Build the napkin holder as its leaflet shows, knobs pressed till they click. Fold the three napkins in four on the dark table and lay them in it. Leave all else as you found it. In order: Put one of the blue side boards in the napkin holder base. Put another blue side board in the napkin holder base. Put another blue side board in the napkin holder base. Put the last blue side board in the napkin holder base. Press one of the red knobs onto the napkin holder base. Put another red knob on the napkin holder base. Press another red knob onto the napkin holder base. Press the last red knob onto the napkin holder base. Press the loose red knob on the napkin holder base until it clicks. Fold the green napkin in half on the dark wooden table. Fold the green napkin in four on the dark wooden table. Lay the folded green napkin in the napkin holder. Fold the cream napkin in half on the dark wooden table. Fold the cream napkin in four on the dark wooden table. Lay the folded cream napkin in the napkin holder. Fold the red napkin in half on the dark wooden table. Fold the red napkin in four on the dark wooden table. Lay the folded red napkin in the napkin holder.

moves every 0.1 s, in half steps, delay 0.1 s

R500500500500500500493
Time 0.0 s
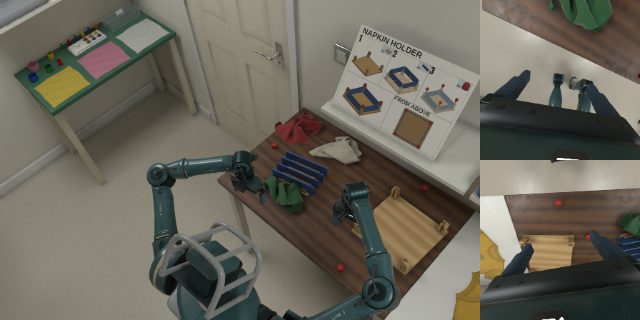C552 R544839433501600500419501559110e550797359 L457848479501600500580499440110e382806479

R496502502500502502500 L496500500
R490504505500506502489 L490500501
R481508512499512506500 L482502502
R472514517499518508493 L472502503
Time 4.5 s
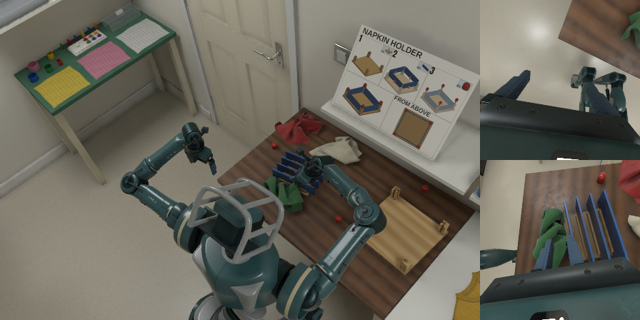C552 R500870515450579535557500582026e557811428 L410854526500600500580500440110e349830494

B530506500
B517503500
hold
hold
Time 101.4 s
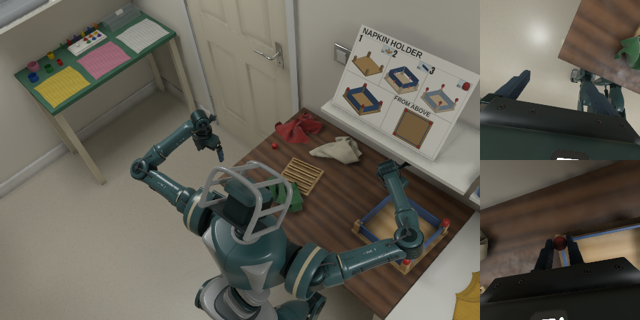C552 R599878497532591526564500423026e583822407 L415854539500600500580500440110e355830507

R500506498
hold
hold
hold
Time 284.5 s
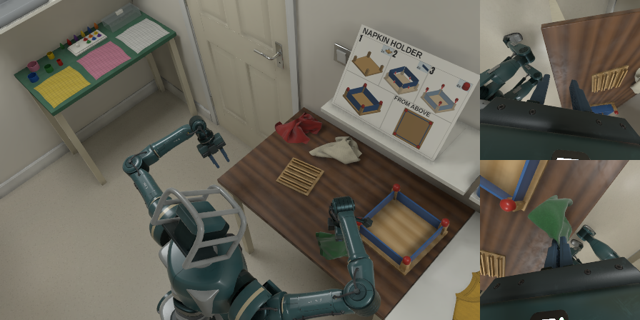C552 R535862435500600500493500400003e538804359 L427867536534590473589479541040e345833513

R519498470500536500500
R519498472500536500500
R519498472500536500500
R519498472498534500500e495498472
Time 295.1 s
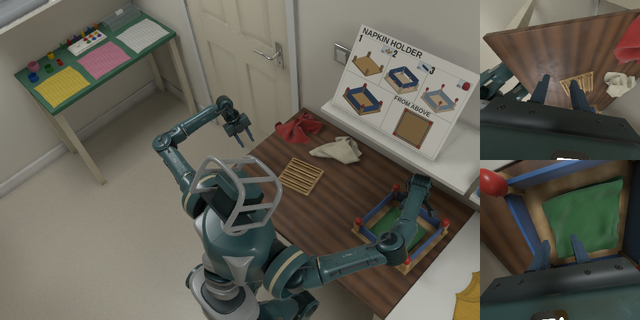C552 R605883466500600500422500438041e567817401 L454867561534590473589479541040e372833538

hold
hold
R496496496 L502500500
R489494493 L506500499502502500500
R482490486 L510500501502504502500
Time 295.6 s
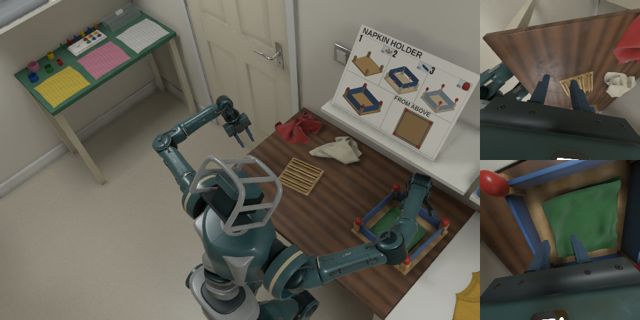C552 R605882465500600500422500437041e567816401 L454867561534590473589479541040e372833539

R476486480 L512502501502506502500
R467482473 L516502500504508502500
R459478470500498500500 L520502500506508501497
R457478468500494500500 L522502500506510503500
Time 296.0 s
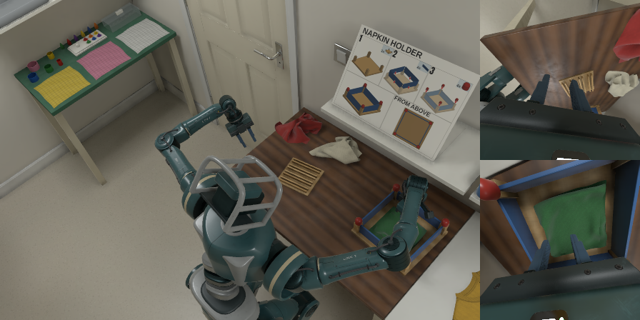C552 R601880462500600500422500438041e567813394 L456868561532591474590479537040e375833540

R457478470498490500500 L524504500506510503500
R457478474498484502500 L524504502506510503500
R460478478500478502500 L524504502504510504500
R462480482500472502500 L524502502504510504500
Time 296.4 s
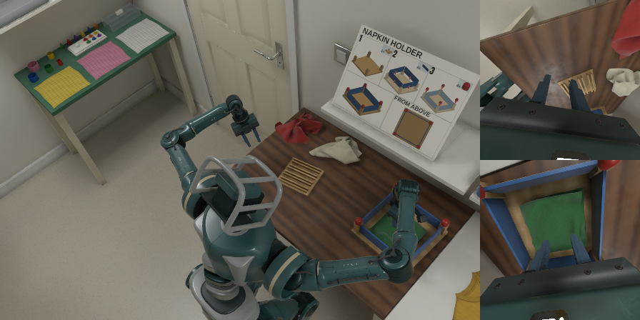C552 R591874455501600500427500432041e567810384 L461868561527593476594480529037e380835543

R462482484500468500500 L524502500506510503500
R465482487500466500500 L522504502506510503500
R465482487500464502500 L522504500506510501497
R463482488500464502500 L524504502506510501497
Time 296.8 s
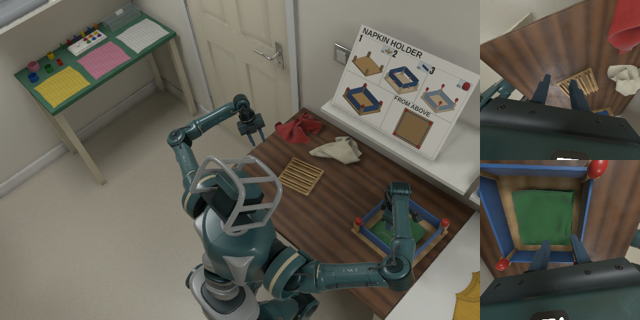C552 R583870451501600500444501417041e566809378 L467869561523595478596481521037e386836546

R463480488500464500500 L524502500506510503500
R465482487500466500500 L524502500506510503500
R467484487500466500500 L522502502506510503500
R469484491500464500500e495492486 L522502502506510503500
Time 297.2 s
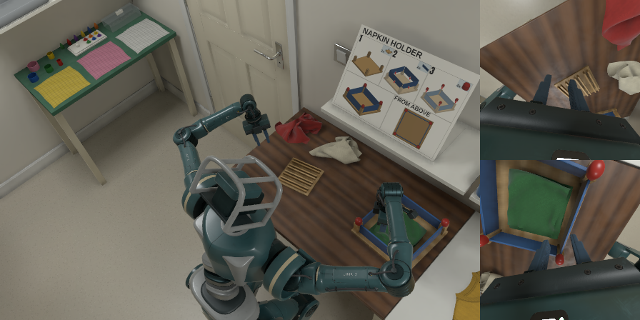C552 R575866448501600500468500405041e565809373 L472869561520596481598482513034e392837548

R471486493500464498500e495490490 L524502502504510504500
R476488496502466498500 L524504502504510502500
R480490500502466496500 L524504502506510501500
R482492502504466496500 L524502500506510503500
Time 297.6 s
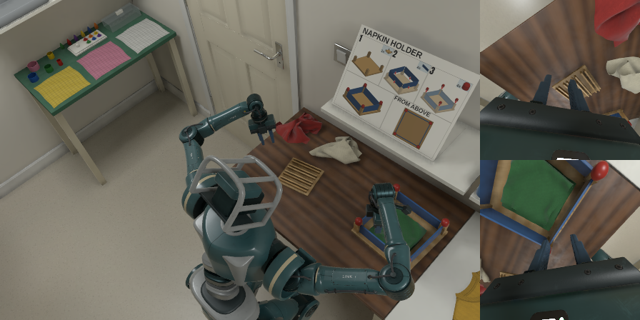C552 R569863447502600501494501400041e564808371 L477870562516597483599484505034e399837550

R484492504504466496500 L522502502506510503497
R486492503504466496500 L522504502506510503500
R486492505503466494500 L524504502506510503500
R484494506503466494500 L524502500506510503500
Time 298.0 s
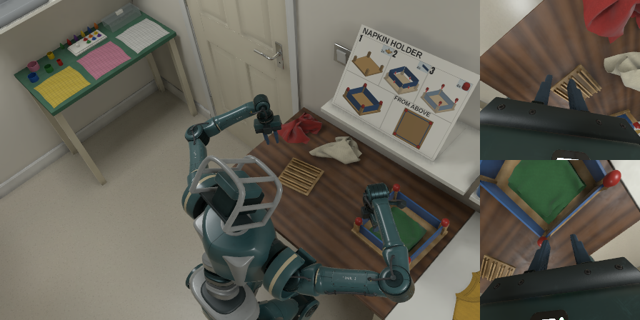C552 R565861447505600504520503402041e563808369 L482871562513598486599487496031e405837551

R484494504503466494500 L524502500506510501500
R484494504506464495500 L524502502504510502500
R486492505506464495500 L522502504506510503500
R486492505503466494500e497498494 L524502502506510503500
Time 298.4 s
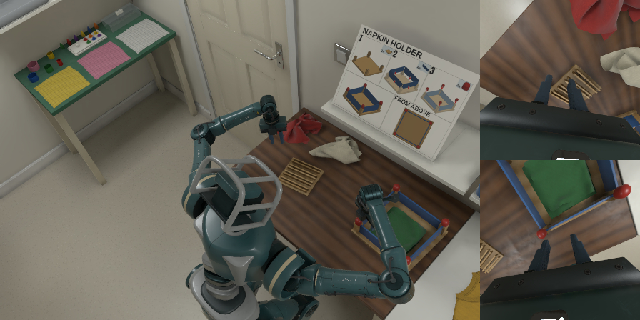C552 R562860448508599509545504411041e563809368 L487871562510599489599489488031e411837551

R484494504503466494500e495494494 L524504500506510503497
R482494504503466494500 L524504502506510503497
R484492506504466496500 L524502502506510501500
R484492506504466496500 L524502502506508501500
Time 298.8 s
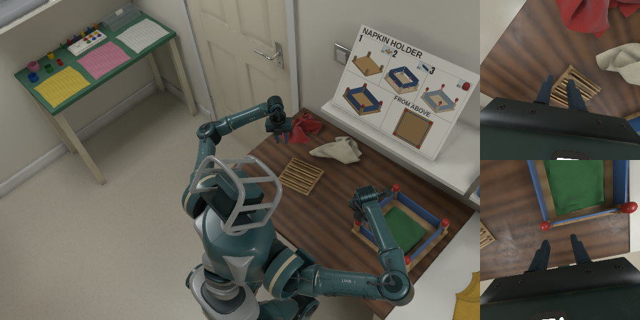C552 R559858449510599514566504425041e562808366 L492872562507600493598492480028e417837551

R484492504503466494500 L522502502504508504500
R484492504505466493500 L522502502504510504500
R484494506506466495500 L522506502504508502500
R484494506506466495500 L524508502504506502500
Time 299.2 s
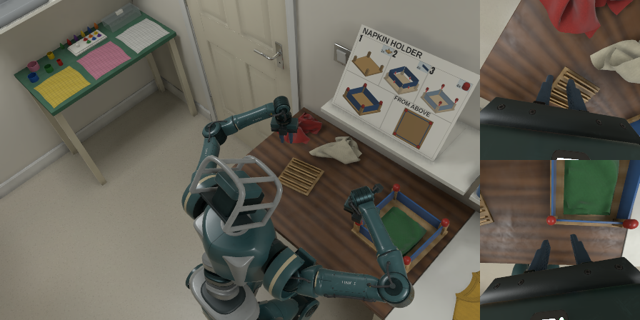C552 R556857450510598518582502442041e562809365 L497872563505600496597495475028e423836551

R484494506506466495500 L524510502504504502500
R484494506508466497500 L522512504
R485494508510468499500 L520514504500502500500
R483494510512468501500 L520516504
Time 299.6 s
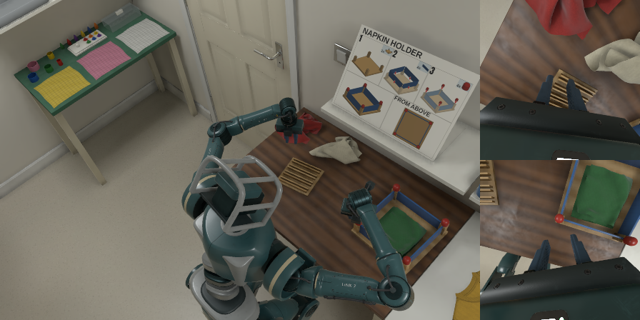C552 R552855451507596526595502468041e562811363 L502874563503600499595497470028e428836550

R483496510512468503500 L522518504
R485496512515468505500 L522518504
R485496512515468507500e496510482 L522516504
R485496510515470507500 L520516504
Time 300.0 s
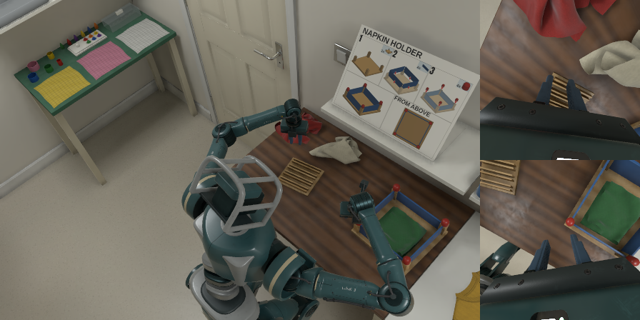C552 R548854453498594535600505492041e562814360 L507878564503600499595497470028e433838549

R485496510517470506500 L520516502
R485498510517470506500 L520516504
R485496510515468507500 L522516504502500500500
R483494510515468505500 L522516504
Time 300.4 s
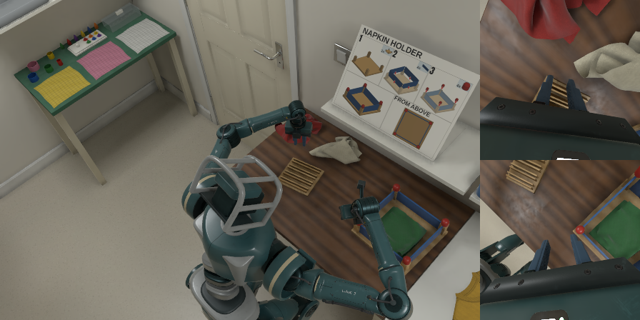C552 R545854455486589543599509513041e561817357 L511881565503600498595497470028e438838548

R483496510515470505500 L522516504
R483496508517470506500 L520516504
R485496508517468506500 L522516504
R485496508517468506500 L522516504
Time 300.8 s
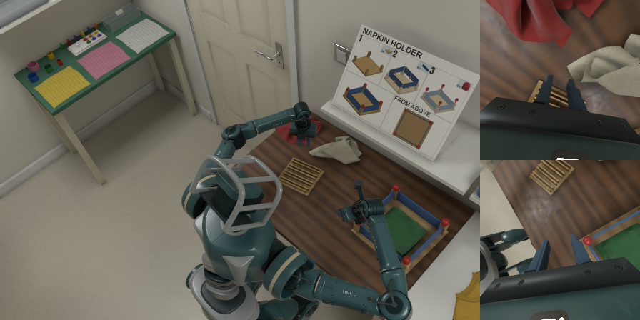C552 R541852457470583548591510539041e561819356 L516885566503600499595497470028e443839546

R483496508515468505500 L520514504
R483496508515468505500 L519514504
R482496506515470507500 L516512502
R484494506515470507500 L514510503
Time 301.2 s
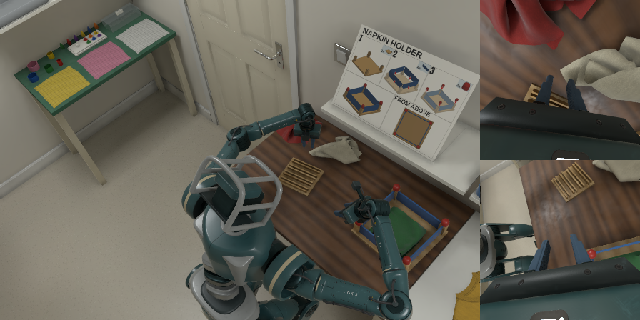C552 R538852459455576548579508561041e562821358 L521888566503600499595497470028e448840543

R484496506515470505500 L510508503
R484496506515472505500 L506504501
R486496503513476505500e506502516 L504502500
R490496503510480503500e503496512
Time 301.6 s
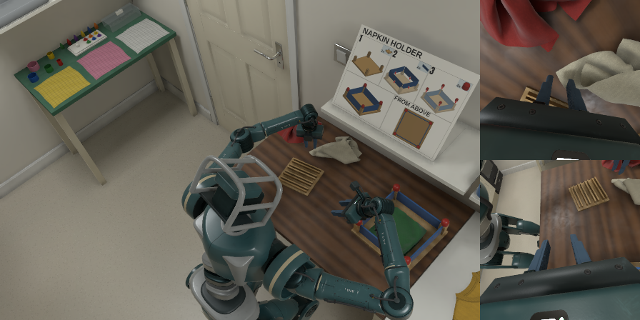C552 R534851460442568544563503577041e564823361 L523890567503600499595497470028e451840542

R492498503506486503500e503498510
R496498502504492502500e503500508
R498500500502496500500
hold
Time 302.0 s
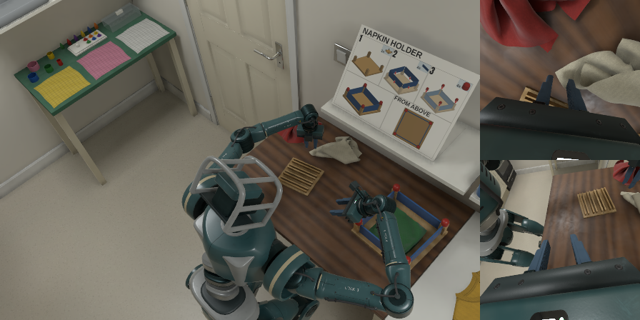C552 R533850461436565541554500584041e565823363 L523890567503600499595497470028e451840542

hold
hold
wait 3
L498500498
hold
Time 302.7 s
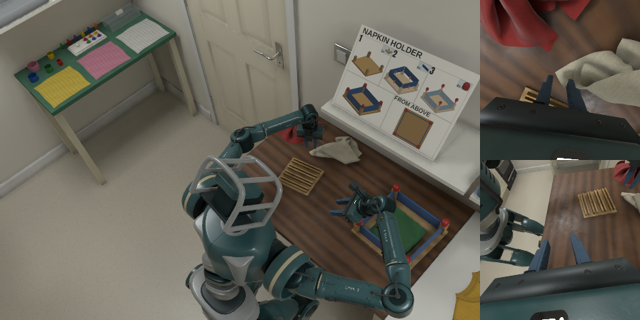C552 R532850461436565541554500584041e565823363 L523890567503600499595497470028e451840542

hold
hold
L500506500
L498510500
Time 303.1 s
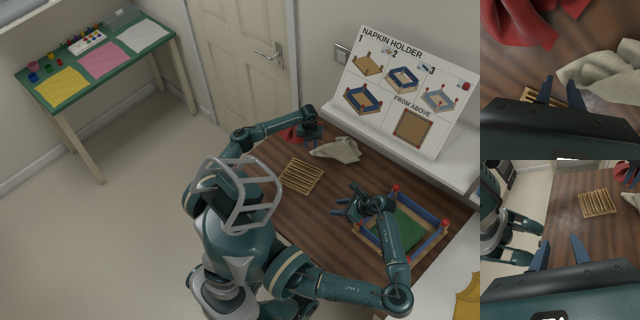C552 R532850461436565541554500584041e565823363 L523890567503600499595497470028e450840542

L498520500
L498526500500500498503
L500528500
L500524500500500500506
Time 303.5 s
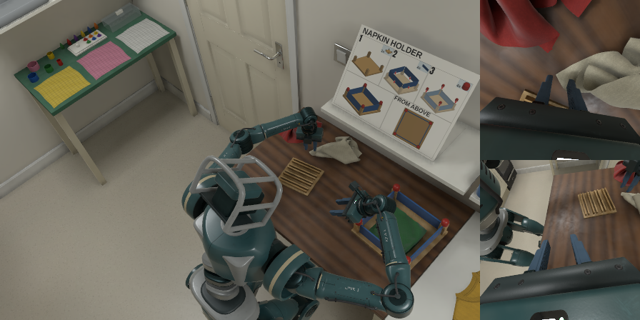C552 R532850461436565541554500584041e565823363 L523895567504600499595496470031e450842542

L502518498
L504512498500500500503
L504508500
L504506500
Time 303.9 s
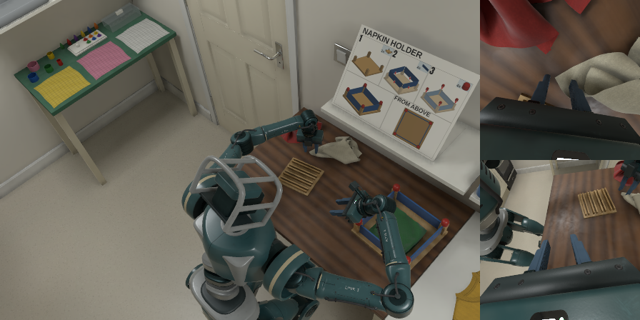C552 R532850461436565541554500584041e565823363 L523898566504600499595496470038e450844542

L504508500
L504510500
L502510500
L500508500
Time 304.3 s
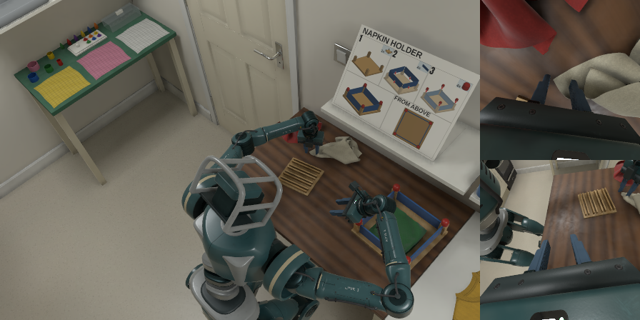C552 R532850461436565541554500584041e565823363 L524900566504600499595496470038e451845541

L500508500
hold
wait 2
L500504500500500500496
L502504498
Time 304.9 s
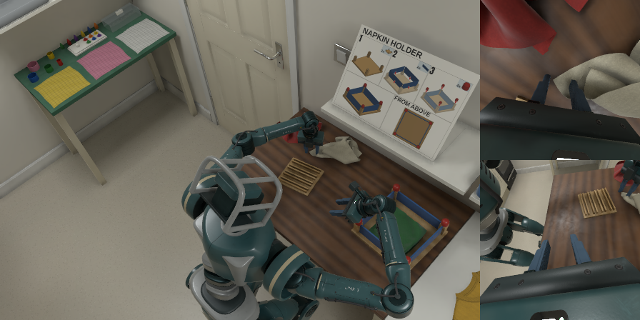C552 R532850461436565541554500584041e565823363 L524900566504600499595496470038e451845541

L504504498500500500492
L504504498
L504504500500500500496
L504504498
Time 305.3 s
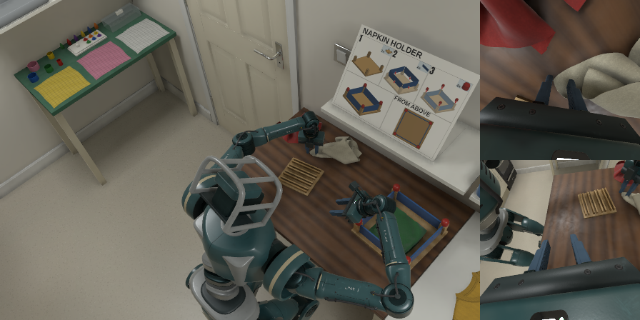C552 R532850461436565541554500584041e565823363 L524900566503600499595496470029e452845541

L504504498500500500496
hold
L504504500500500500496
L504504500
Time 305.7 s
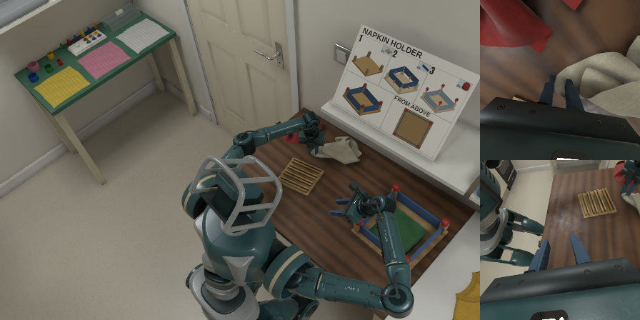C552 R532850461436565541554500584041e565823363 L525900566504600499595496470021e453845540

L504504500500500500496
L504504498
L504504498500500502497
hold
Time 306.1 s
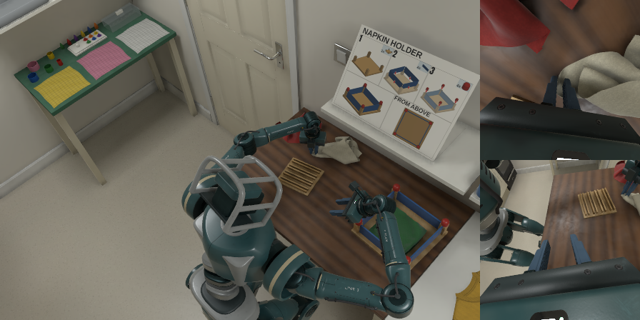C552 R532850461436565541554500584041e565823363 L526900565504600499595496470009e453845540

L504504500500500500497
L504504500
L504504500500500500495
L504504498
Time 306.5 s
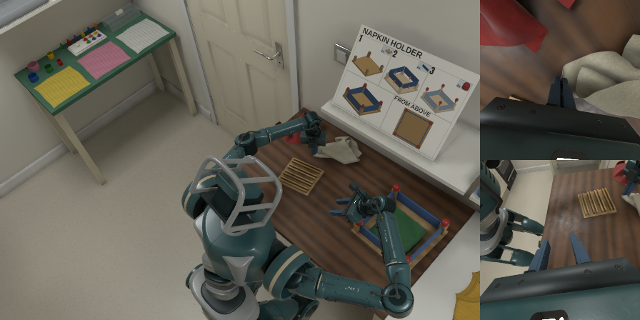C552 R532850461436565541554500584041e565823363 L527900565504600499595496470002e454844539

L504504498
hold
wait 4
L500498500
L500494500
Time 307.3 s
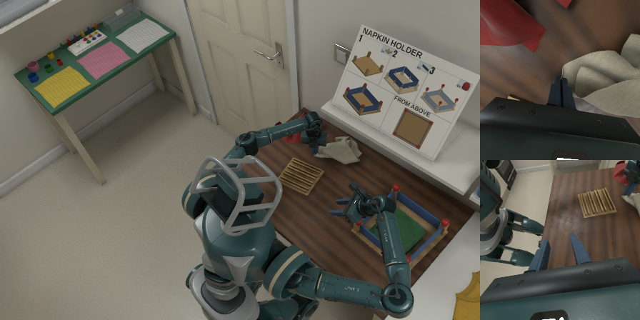C552 R532850461436565541554500584041e565823363 L528900565504600499595496470002e455844539

L498484500
L496476500
L496468500
L498466500500500502500
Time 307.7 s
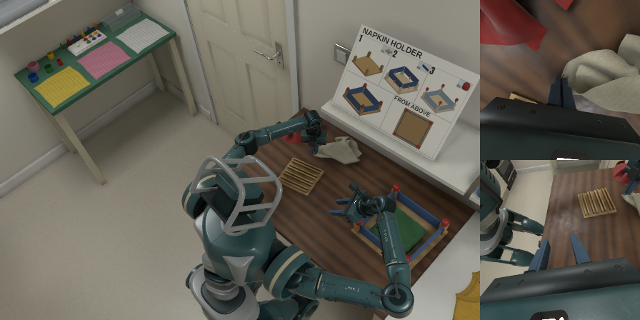C552 R532850461436565541554500584041e565823363 L527897565504600499595496470002e454843539

L498466500
L498472500
L498478502
L500484500
